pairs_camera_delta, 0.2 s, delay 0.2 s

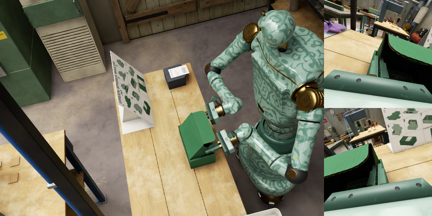R 175 62 1731, -91 36 20, -14 -72 68, 2. L 221 207 1610, -89 44 12, -30 -76 57, 2. Base. Camera 2316, -15 -61 -78

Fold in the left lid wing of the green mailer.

R: position x=+0 y=+0 z=+0 rotation rx=+0.1 ry=+0.1 rz=-0.2 grip=-2 | L: position x=+0 y=+0 z=-1 rotation rx=+0.4 ry=-0.2 rz=+0.0 grip=-2 | base forward=+0 left=+0 turn_left=+0.0
